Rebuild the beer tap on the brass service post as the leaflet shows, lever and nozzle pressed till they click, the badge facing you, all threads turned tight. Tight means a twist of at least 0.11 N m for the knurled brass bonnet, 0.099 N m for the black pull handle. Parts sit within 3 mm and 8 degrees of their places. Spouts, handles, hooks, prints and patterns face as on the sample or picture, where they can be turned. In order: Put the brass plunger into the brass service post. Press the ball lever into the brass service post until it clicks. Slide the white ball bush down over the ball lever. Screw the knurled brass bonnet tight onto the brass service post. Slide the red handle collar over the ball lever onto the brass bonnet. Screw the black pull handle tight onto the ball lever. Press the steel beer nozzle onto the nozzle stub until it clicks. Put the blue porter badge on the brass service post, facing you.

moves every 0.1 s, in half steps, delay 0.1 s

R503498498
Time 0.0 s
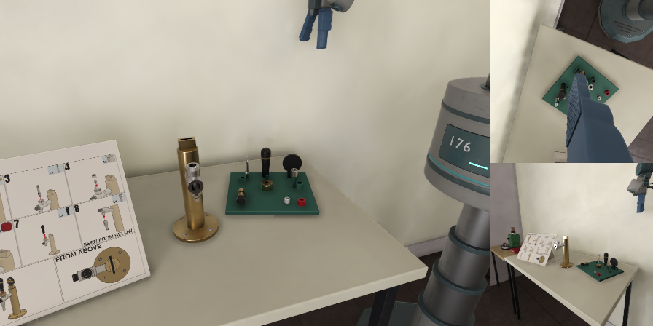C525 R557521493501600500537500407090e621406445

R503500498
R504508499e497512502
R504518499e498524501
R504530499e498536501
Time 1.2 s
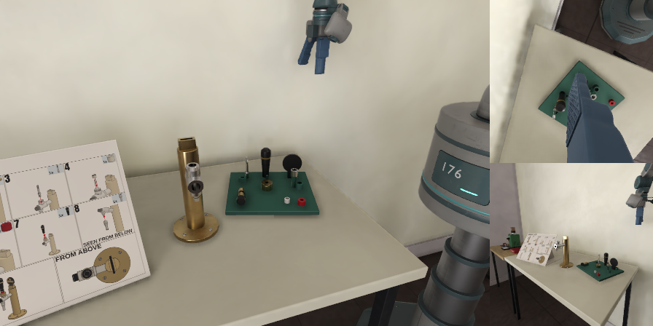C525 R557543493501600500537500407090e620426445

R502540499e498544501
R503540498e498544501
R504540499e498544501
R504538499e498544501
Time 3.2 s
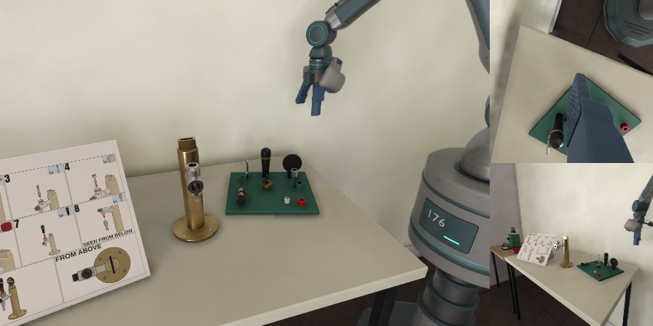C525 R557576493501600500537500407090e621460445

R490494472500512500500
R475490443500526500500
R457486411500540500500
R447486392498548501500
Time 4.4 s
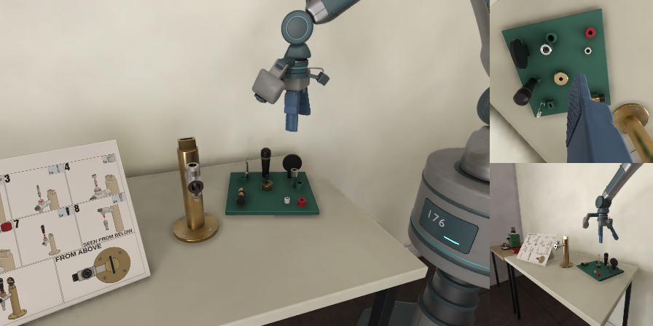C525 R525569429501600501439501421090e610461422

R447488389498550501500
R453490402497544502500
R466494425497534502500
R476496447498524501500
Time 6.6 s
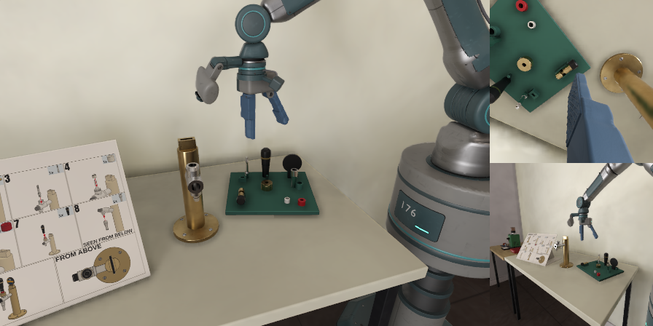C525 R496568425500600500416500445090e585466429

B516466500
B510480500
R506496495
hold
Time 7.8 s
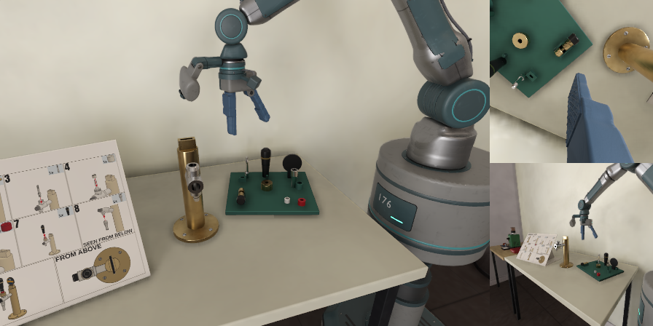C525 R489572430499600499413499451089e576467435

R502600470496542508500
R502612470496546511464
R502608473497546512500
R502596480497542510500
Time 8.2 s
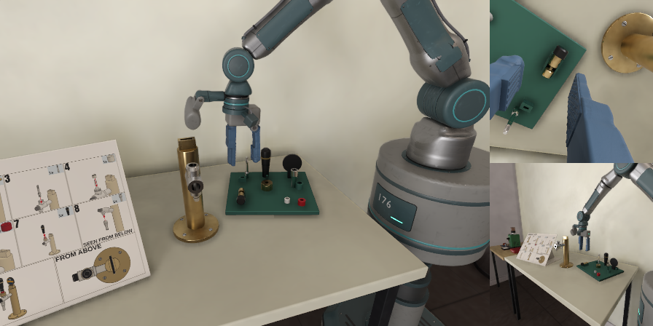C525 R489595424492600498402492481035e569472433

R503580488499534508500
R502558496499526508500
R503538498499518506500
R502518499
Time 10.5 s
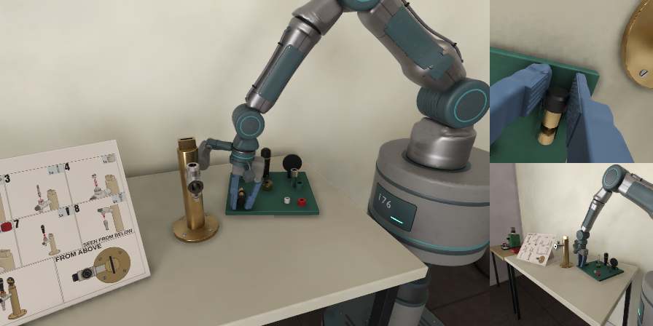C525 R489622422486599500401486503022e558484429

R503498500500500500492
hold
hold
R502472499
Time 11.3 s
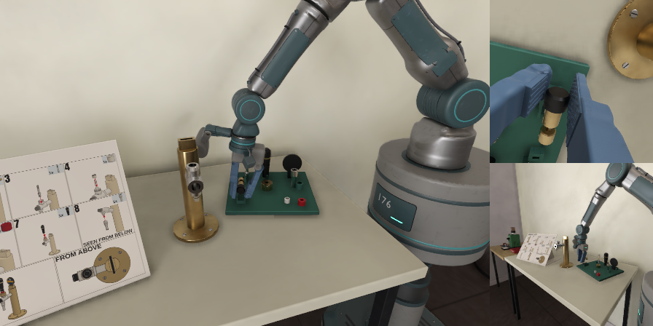C525 R489606420486599500401486502022e566475429

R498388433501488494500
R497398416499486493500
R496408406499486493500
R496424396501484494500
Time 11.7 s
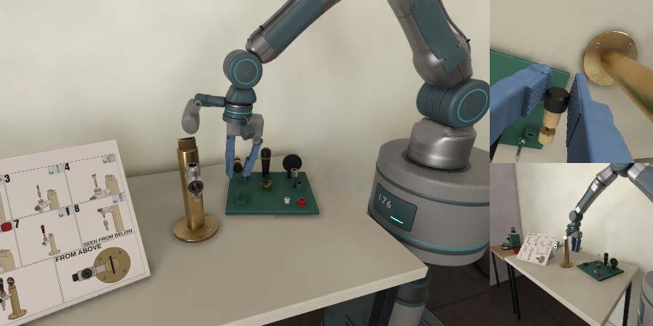C525 R488584403490600500401490493014e573470423

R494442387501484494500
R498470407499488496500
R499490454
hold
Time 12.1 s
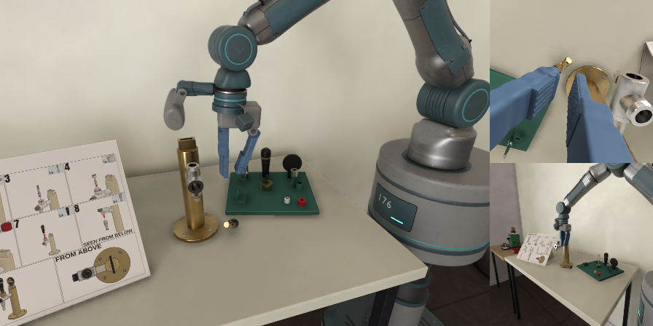C525 R487577385494600500401494485014e573472416

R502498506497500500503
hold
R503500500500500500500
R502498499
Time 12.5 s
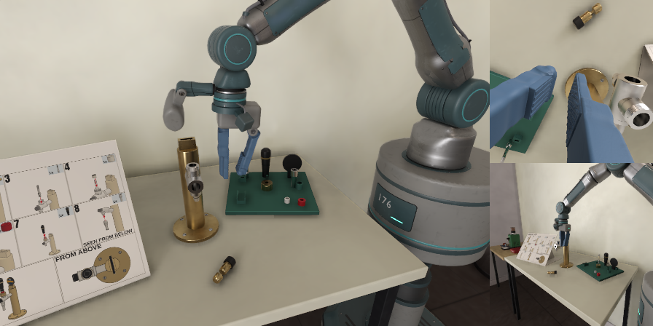C525 R487577386494600499401494485017e573472416

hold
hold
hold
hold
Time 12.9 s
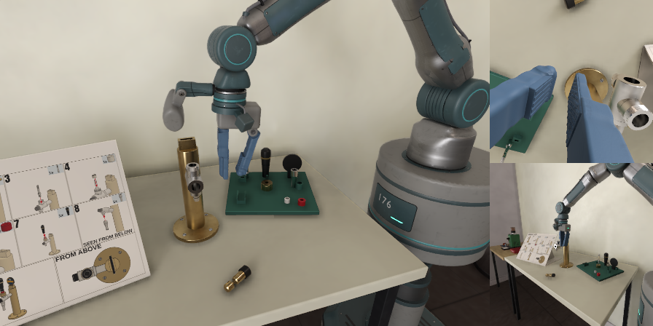C525 R487577386494600499401494485017e573472416

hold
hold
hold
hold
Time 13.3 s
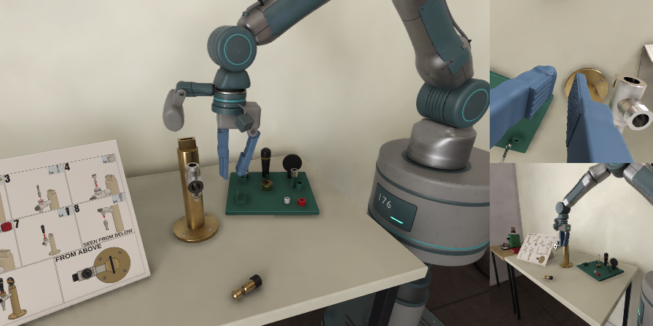C525 R487577386494600499401494485017e572472416

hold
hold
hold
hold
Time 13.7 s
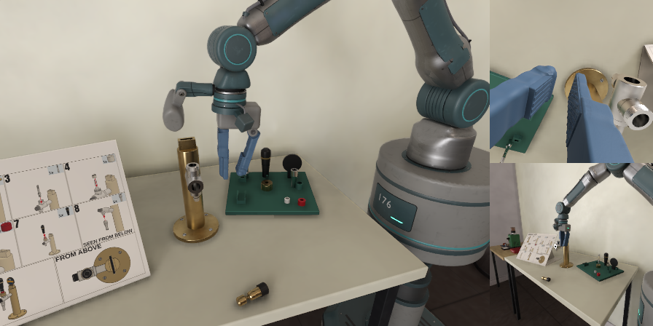C525 R487577386494600499401494485017e572472416

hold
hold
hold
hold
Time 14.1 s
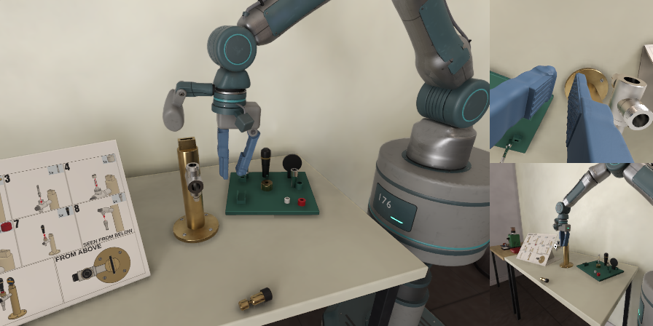C525 R487577386494600499401494485017e572472416

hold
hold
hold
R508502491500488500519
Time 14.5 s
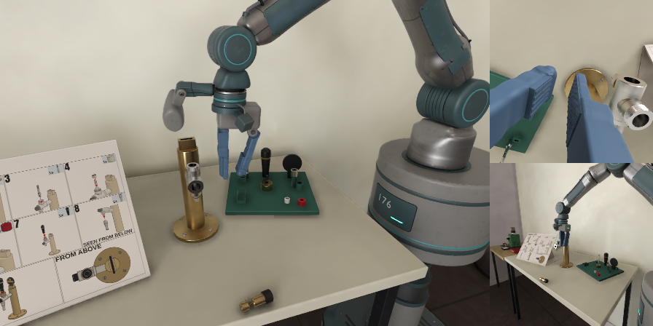C525 R487577386494600499401494485017e572472416

R514512479498474501500
R523528461497456502500
R529540449497440502500
R537554437497424502500
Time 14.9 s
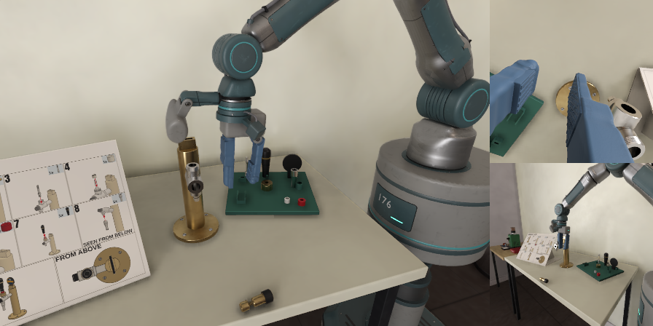C525 R491583378494600496410492456036e573473413

R542562428494414502500
R546564423493410501500
R544564424494410499500
R544564427494410499500
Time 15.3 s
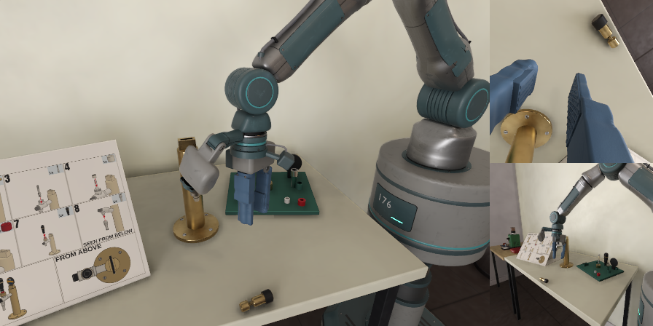C525 R499596363498599490455490411036e570478406

R542560431493414498500
R538554439493424498500
R534546447496434498500
R531538455496444498500
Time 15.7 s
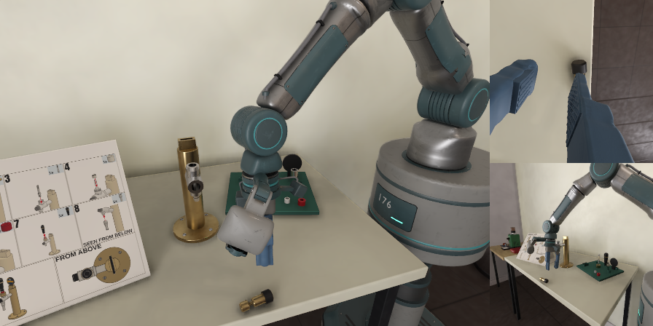C525 R507609349507599488509487401036e567486397

R524530466496454498500
R515524478496466498500
R510518487499476498500
R506508495500486500500
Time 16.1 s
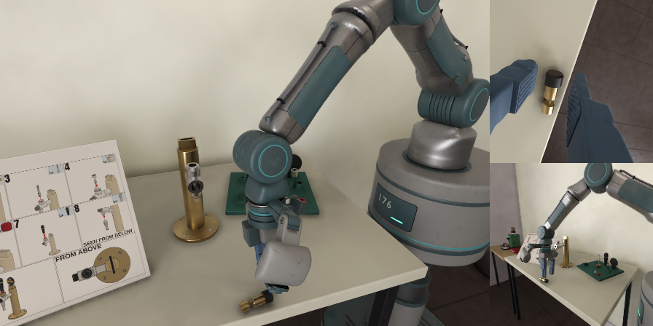C525 R510615343512599489536485408036e565491392

R504500499
hold
hold
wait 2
R501498504
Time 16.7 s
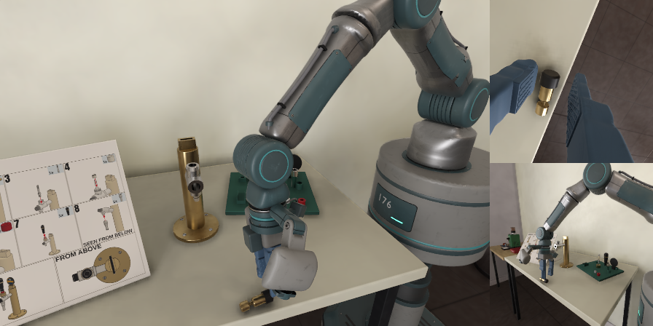C525 R511615343512599489538485409036e565492392

hold
R501496504
hold
hold
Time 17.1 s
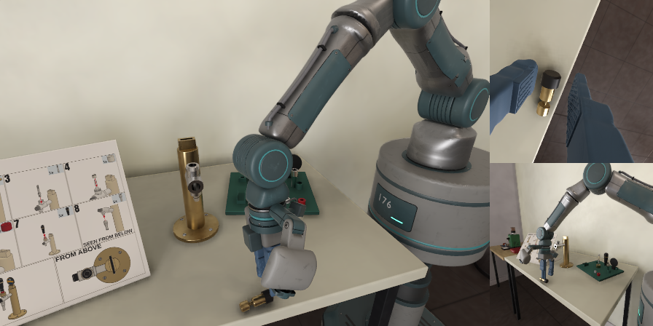C525 R511615343512599489538485408036e565492392

hold
R501514504499502498491
R501532507500502497500
R499536508500502497500
R499526506
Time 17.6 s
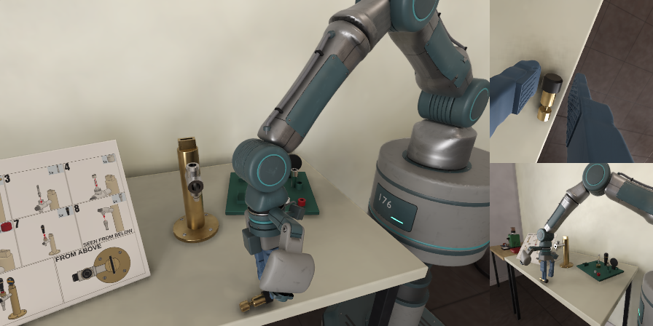C525 R511620344513599489537485408027e563495391

R502520506
R502516506500500500500
R501510504
R500506503
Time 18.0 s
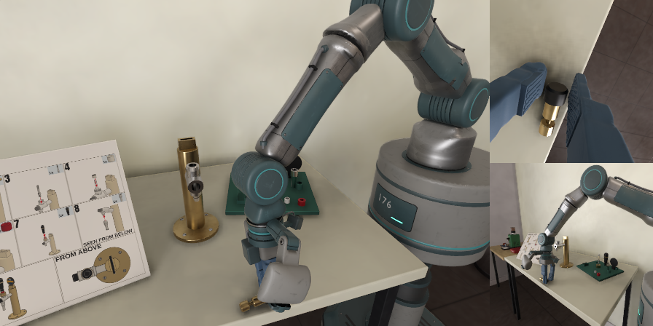C525 R511624345514598489536485408027e562497391

hold
hold
R501496502500500500489
hold
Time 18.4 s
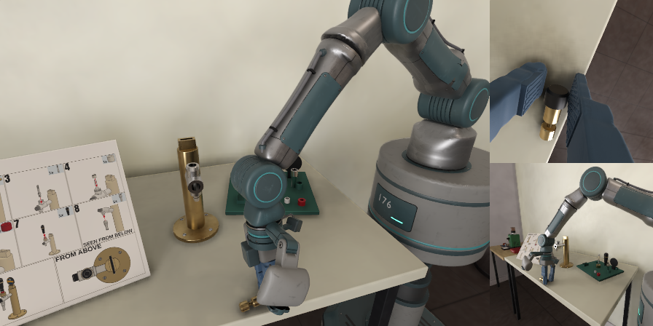C525 R511625345514598489536485408027e561498391

hold
hold
hold
hold
R500498503500500500491
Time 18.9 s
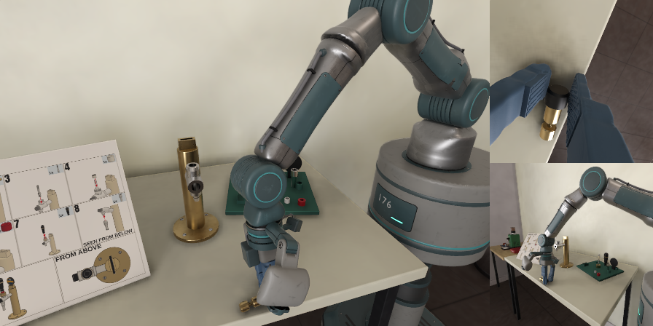C525 R511625345514598489536485408023e561498391

hold
hold
hold
R500480503
R495462504500504500500
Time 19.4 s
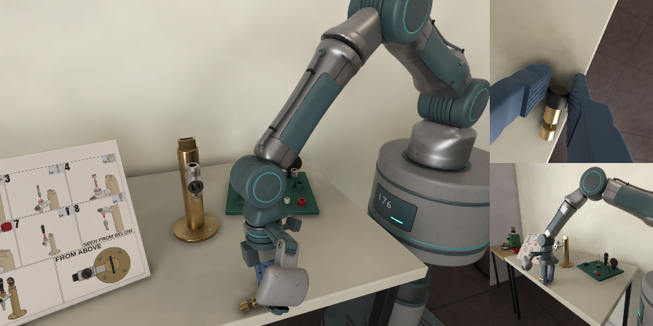C525 R510625345514598489536485408023e562497391

R488454507500516503500
R479456509502534503500
R464450513502552503500
R451442516505564503500
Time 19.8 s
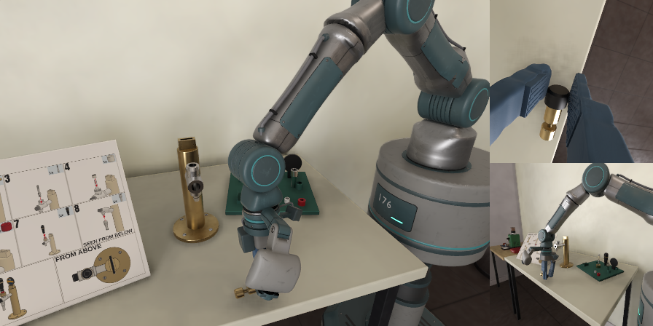C525 R507616346510599489520487403023e563492394

R444436519505570503500
R444438519508572504500
R444436519507572502500
R445436521507572502500
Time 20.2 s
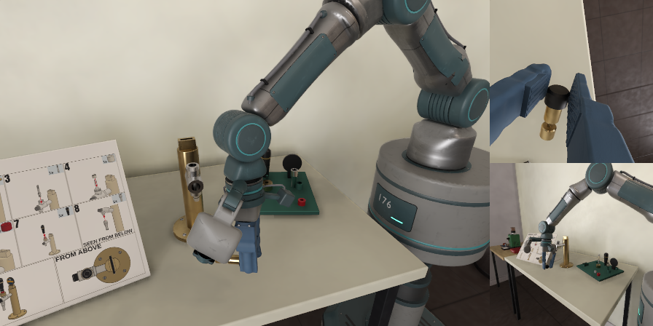C525 R495604349502599490469491405023e564489398

R445438521508574501500
R447440520507572499500
R451444519506568498500
R455446518506562498500
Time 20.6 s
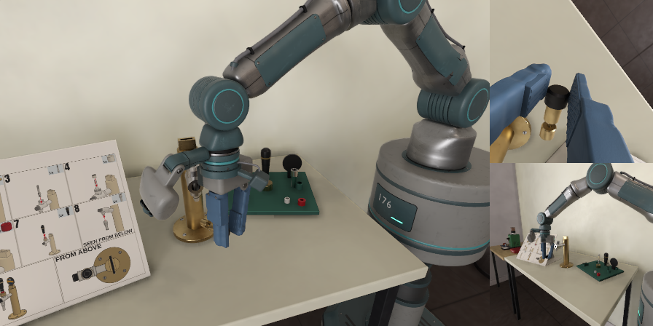C525 R483591353499600495426496433023e561491399

R464454516506552498500
R472464512504542499500
R480474513504530499500
R490484513502522499500
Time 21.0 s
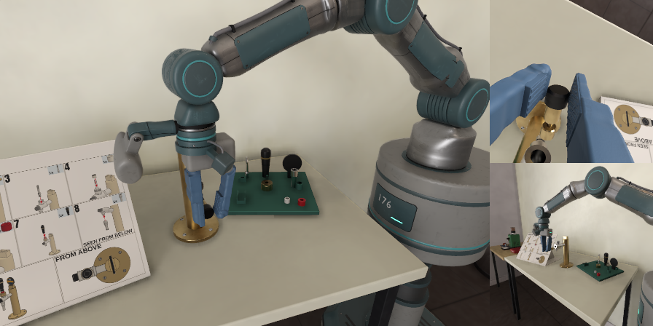C525 R475583356499600499407499464023e558495399

R496492508
R500494503500504500500
hold
hold
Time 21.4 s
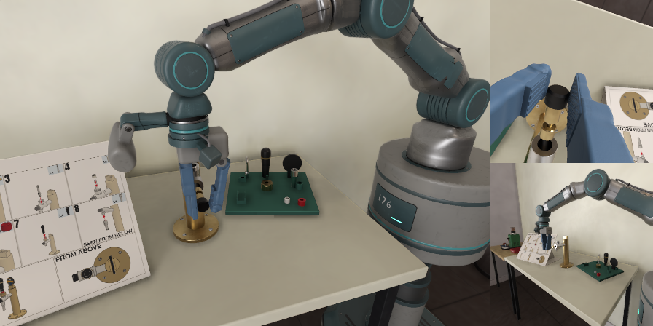C525 R474582357500600500404500471023e558496400

R504498502
hold
R501496507
R496496514500502500500
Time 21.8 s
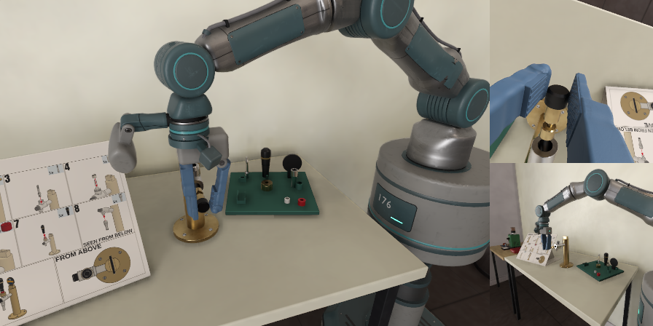C525 R474582357500600500404500471023e558496400

R494496518
R495498519
R498496517
R497496515
